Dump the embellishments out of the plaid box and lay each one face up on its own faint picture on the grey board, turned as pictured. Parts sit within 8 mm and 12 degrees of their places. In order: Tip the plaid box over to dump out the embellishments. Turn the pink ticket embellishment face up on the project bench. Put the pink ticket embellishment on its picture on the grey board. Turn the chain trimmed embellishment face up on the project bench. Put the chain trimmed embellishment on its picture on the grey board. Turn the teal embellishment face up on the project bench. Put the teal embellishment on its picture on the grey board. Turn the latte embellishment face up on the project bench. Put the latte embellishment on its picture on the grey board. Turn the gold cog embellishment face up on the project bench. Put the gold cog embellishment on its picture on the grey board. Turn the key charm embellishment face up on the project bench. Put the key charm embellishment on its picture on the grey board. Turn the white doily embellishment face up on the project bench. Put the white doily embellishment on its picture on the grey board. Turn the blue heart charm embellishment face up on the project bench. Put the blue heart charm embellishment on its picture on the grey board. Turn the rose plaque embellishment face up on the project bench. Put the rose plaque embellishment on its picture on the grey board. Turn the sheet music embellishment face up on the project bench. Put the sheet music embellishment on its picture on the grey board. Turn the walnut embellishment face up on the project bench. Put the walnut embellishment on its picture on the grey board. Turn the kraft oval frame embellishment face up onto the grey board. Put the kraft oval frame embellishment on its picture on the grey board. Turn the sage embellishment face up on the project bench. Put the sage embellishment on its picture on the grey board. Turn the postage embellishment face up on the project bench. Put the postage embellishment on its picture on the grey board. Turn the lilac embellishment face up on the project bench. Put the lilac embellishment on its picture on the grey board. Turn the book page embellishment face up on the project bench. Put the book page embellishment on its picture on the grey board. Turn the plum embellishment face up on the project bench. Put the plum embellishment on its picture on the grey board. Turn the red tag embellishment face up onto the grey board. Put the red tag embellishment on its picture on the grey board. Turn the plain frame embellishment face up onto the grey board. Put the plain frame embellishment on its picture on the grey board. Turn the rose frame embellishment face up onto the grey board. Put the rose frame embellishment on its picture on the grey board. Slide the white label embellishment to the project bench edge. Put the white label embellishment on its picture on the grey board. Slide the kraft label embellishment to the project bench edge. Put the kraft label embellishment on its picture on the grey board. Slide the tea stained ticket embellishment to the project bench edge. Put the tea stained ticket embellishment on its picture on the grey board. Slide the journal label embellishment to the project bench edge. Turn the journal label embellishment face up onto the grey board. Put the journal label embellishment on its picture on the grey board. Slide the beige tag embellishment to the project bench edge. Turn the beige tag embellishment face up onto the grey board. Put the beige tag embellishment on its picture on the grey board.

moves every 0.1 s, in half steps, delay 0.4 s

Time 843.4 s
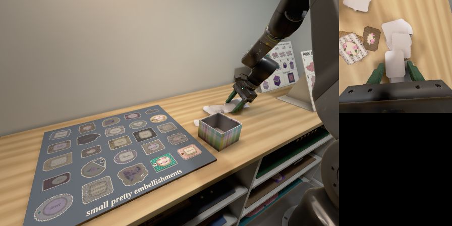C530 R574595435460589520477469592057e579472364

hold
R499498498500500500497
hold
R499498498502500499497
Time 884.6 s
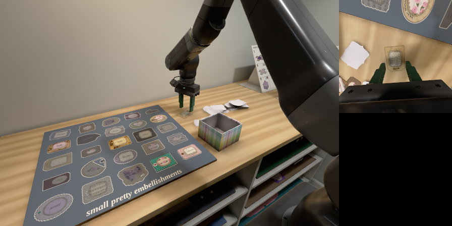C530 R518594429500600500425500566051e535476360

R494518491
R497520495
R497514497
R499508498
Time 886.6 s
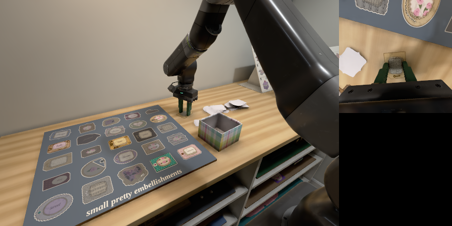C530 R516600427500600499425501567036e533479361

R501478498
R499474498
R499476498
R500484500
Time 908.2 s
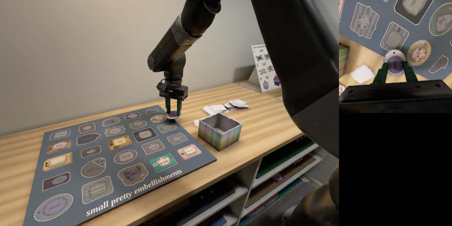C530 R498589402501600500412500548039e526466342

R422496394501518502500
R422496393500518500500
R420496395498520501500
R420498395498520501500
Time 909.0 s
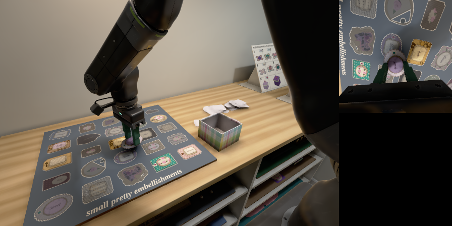C530 R464588358501600500429500571039e512462318

R425502396498518501500
R425508398499518502500
R431518405499518502500
R453530434498512501500
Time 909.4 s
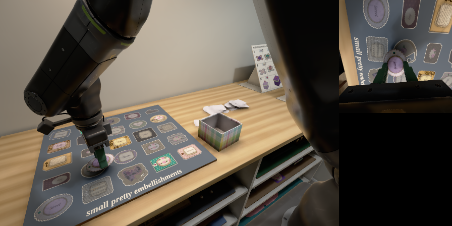C530 R444588331501600500442500581039e502464301

R477540467500506500500
R491530490
R499514498499500502508
R502504499
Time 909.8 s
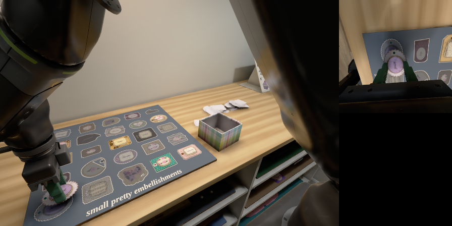C530 R429593312500600500452500588039e494471291

hold
hold
hold
hold
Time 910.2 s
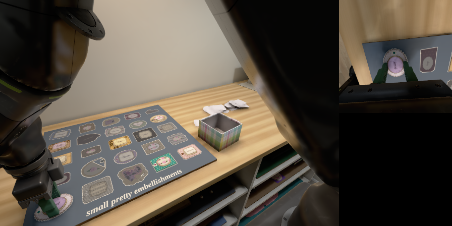C530 R428597310500600500453500588039e491474290

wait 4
R504498501
hold
R502498501
hold
hold
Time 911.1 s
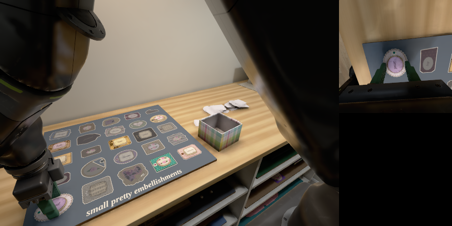C530 R428597310500600500453500588047e491474290

R504480501
R507454504
R521424517
R542404532499500502521
R566410553498500507500
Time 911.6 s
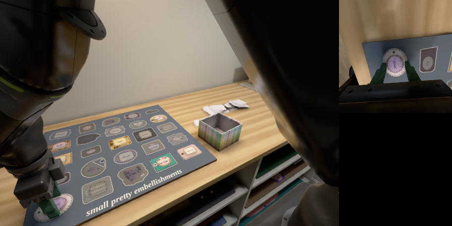C530 R428596311500600500453500588047e492473290

R585432569496498509500
R596456580496498509500
R601476585496500509500
R604490586494500510500
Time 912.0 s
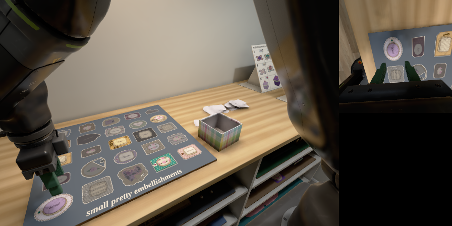C530 R437578318497600499453500588054e506460294

R604496586494500510500
R604498588496500509500
R604498588496498509500
R604498586496498509500
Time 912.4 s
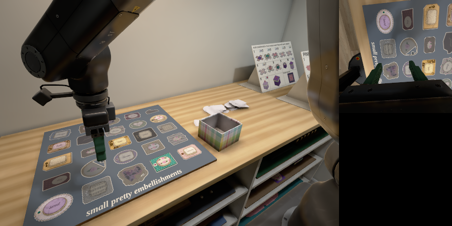C530 R459571337489599495452500588068e523451303

R606500586496500509500
R606500586496500509500
R604498588496498509500
R602498589496498509500
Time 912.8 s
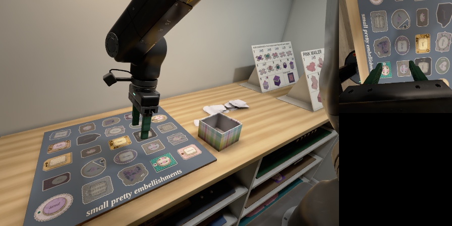C530 R481571356481598491452499588068e535447312

R604500586496500509500
R604500586496500509500
R604500586496498509500
R603498584496498509500
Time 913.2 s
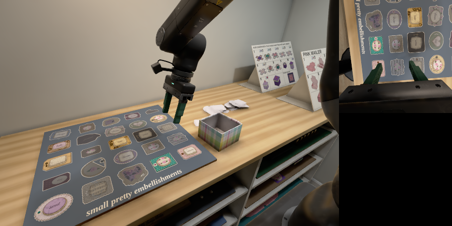C530 R502571373474596487451498587068e542447320

R603498584496500509500
R601500585496500509500
R602500587496498509500
R604500586496498509500
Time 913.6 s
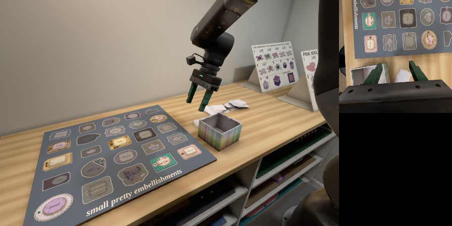C530 R525571393467593484451497587068e552451334

R603500584496500509500
R601500585496500509500
R601502585497498511500
R599512583497498511500
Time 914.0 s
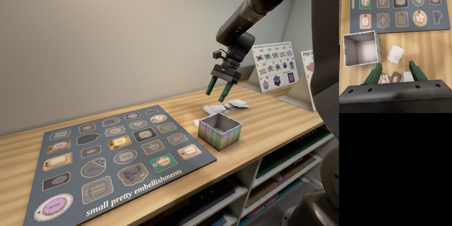C530 R548571413460589480450497587068e563459350

R596524582496500509500
R587544572496500507500
R572560560498500507500
R543558536499500504500
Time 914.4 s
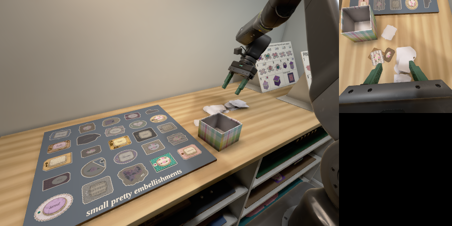C530 R571572432453585477450495586068e577472365

R516544514
R501520502
hold
R499498498
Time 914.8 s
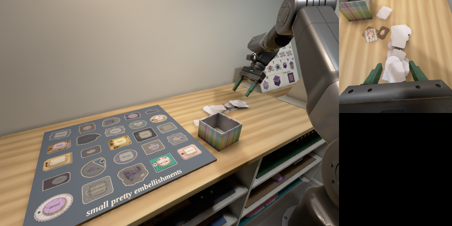C530 R589584448448581473449495586068e591500382

hold
hold
hold
R497498495
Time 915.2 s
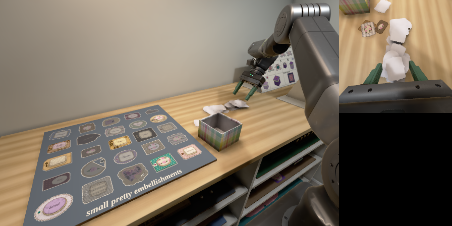C530 R590587449448581474449495586068e591502383

R495498495
hold
hold
hold
R499508496
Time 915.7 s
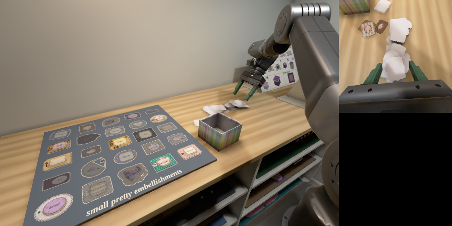C530 R589587448448581474450495586068e591502383

R499520496
R499526496
R499526498
R499518498
R499510496
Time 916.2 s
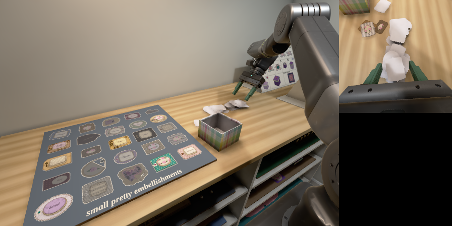C530 R589588448448581474450495586068e591502383

hold
hold
hold
R499498498500500500497
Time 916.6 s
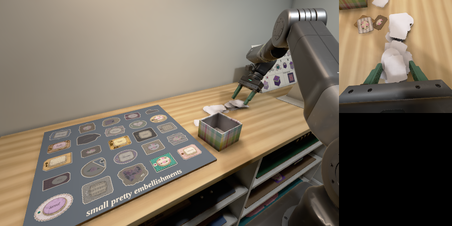C530 R589594448448581474450495586068e591505384

hold
hold
R499498498500500500497
hold
R499498498500500500497
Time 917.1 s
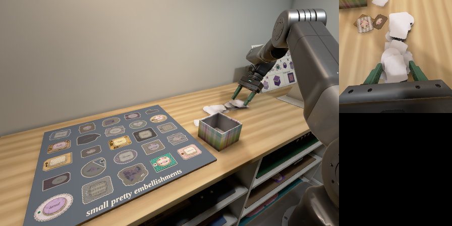C530 R589594448448581474450495586065e591505384

hold
R499498496500500500497
hold
hold
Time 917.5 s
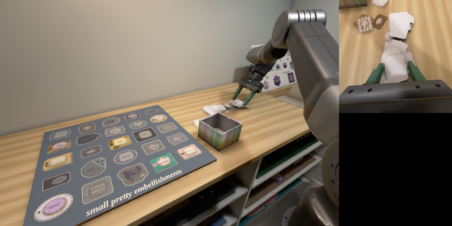C530 R589594448448581474450495586059e591506384

R499492498
R499482498
R499474498
R499472498
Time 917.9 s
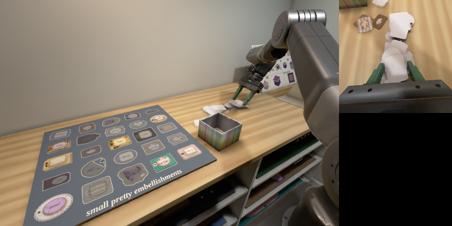C530 R589595448448581474450495586059e591506384

R498478499
hold
hold
hold
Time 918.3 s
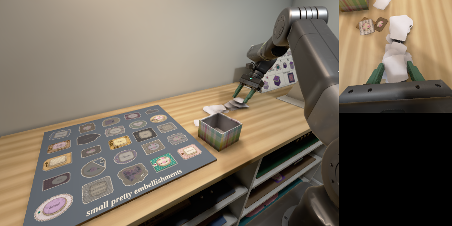C530 R589590448448581474450495586059e591503383

R495482497503498497496
R485468500506496492508
R463460502516490475500
R441462505525486460500
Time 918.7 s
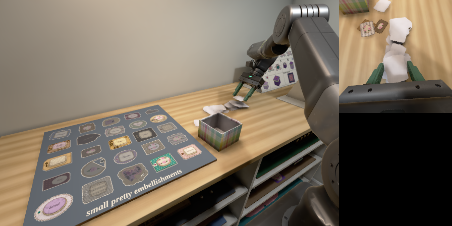C530 R589589448448581474450495586059e591503383

R427468507531482452500
R425482507535480451500
R426490509537480453500
R426492509540480454500
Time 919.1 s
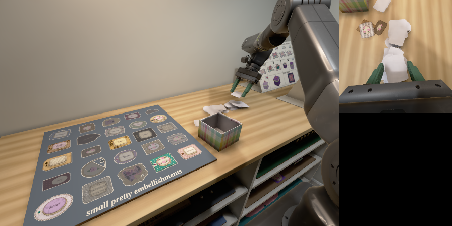C530 R581581449464591480443495582059e580490378

R426496509541480458500
R426496509543480460500
R426498509545480461500
R426498509546480463500
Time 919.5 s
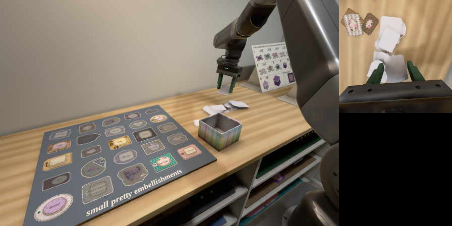C530 R565579452501600505430497571059e560476367

R432498508543480468500
R438500508542482472500
R442502507541482475500
R442506507539482477500
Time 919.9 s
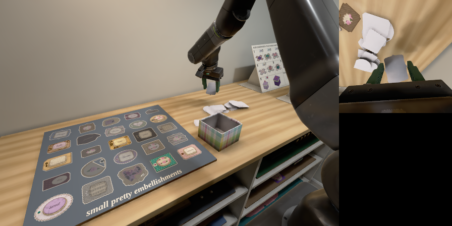C530 R549579454526588539419498558059e545471359

R444508509542482478500
R441512512548482477500
R433520512550480478500
R442540509543482484500
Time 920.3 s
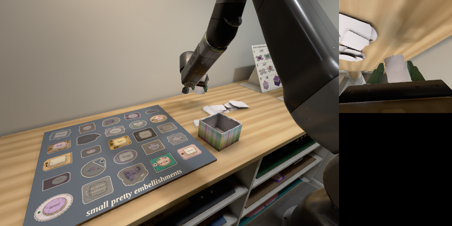C530 R536579455534569564412500548059e540473359

R462554506532486489500
R482546501517492493500
R493528496506498498516
R500512494
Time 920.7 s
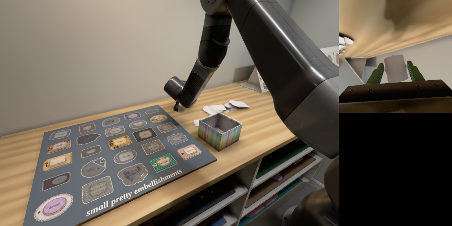C530 R522584457532537587406500535059e533484365

hold
hold
hold
hold
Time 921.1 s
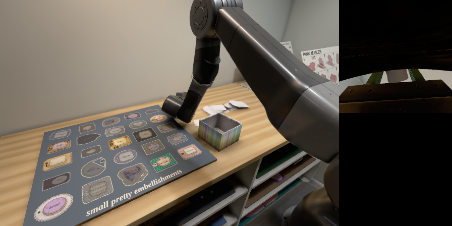C530 R518593457529526592405500530059e528497371

hold
R500490500486500504500
R501482498469500508497
R502484493456502514500
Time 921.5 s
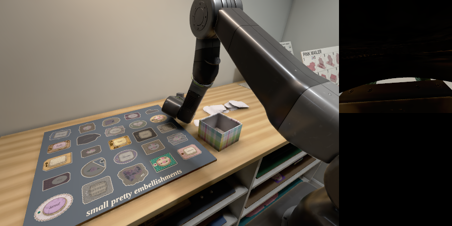C530 R518593457529526592405500530075e528497371

R499494488447502518500
R494498487449502518497
R495500489456504514500
R497504490462504512497
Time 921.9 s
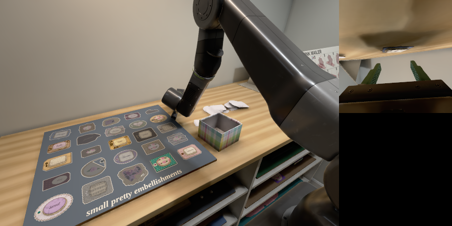C530 R518591457528542586405501531075e530491369

R499504490462504514500
R501504489462506514497
R499506488462506512500
R498508486456508514497
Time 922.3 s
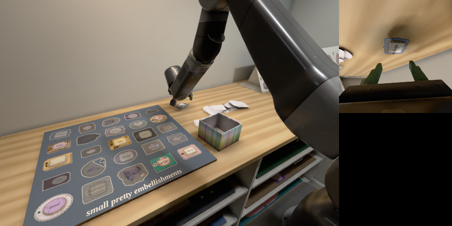C530 R517591455523572565405500532066e531482362

R498510486447510520500
R496510485444510523497
R496508486452508521500
R497504488465506518497
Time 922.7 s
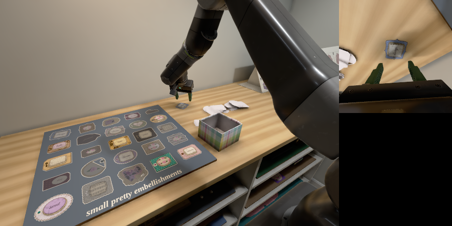C530 R517592453515592536407501537060e530482362

R500500492482504509500
R501498496494502502497
R501500498
hold
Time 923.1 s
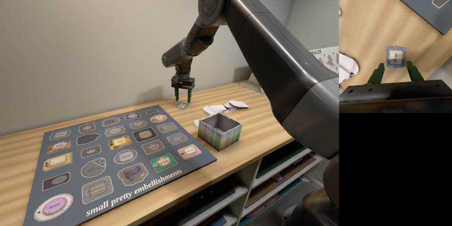C530 R516594451501600502409500542054e534491370

hold
hold
R504500499
hold
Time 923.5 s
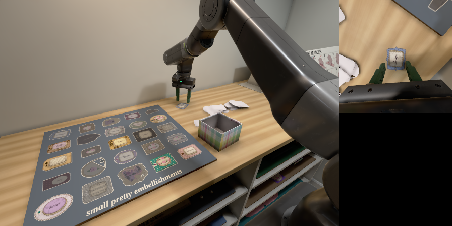C530 R516594451500600499410500543051e534492371

hold
hold
R497506495502508499500
R491512490502516499500
R491518490500514500500
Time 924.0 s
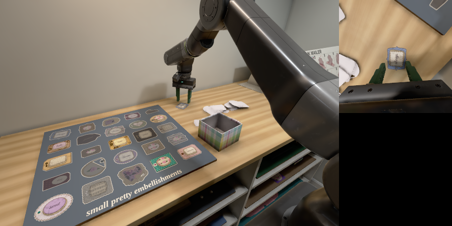C530 R516595451500600499410500543051e534492371

R494520493500510500500
R497516495500506500500
R497508497
hold
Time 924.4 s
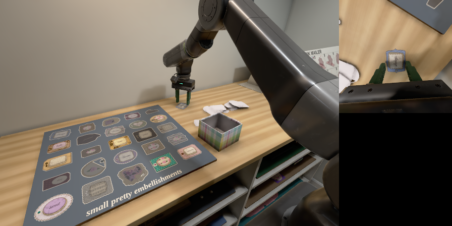C530 R515597450500600500414500551051e533493371

hold
R500500500500500500497
hold
R501500498
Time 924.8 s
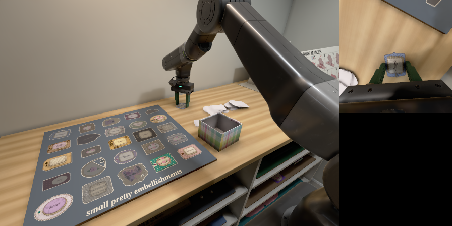C530 R514600449500600500415501553051e532494371

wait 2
R501500498500500500497
hold
R501500498500500500497
hold
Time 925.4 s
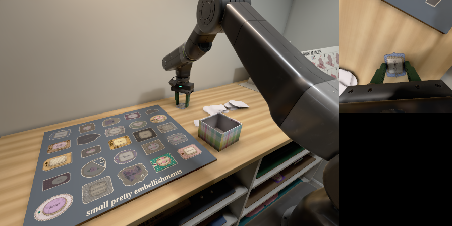C530 R514600449500600500415500553048e532494371

R499500498500500500497
hold
R500500500500500500497
hold
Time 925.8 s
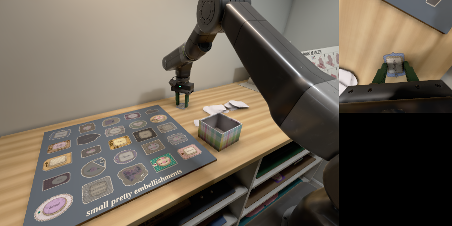C530 R514600449500600500415500553042e533494371

R499500498500500500497
R501498498
R501490498
R499478498
